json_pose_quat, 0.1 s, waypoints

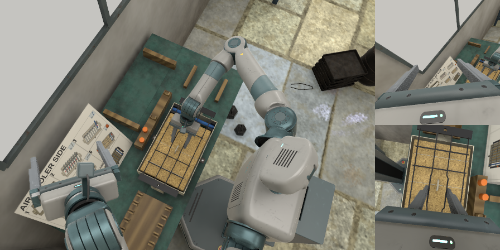R 420 -149 113, 1 35 -94, 100 -4 0, 59. L 576 198 818, 66 -44 -61, -69 -68 -24, 128. Base. Camera 308 267 1460, 8 -36 -93, -92 -39 7
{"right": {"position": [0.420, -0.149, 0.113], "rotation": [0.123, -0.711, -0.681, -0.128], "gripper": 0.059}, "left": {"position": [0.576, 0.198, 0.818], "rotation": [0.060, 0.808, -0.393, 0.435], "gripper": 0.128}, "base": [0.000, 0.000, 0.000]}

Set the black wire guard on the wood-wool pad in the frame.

{"right": {"position": [0.419, -0.150, 0.095], "rotation": [0.123, -0.708, -0.683, -0.128], "gripper": 0.049}, "left": {"position": [0.576, 0.199, 0.818], "rotation": [0.058, 0.807, -0.389, 0.440]}}
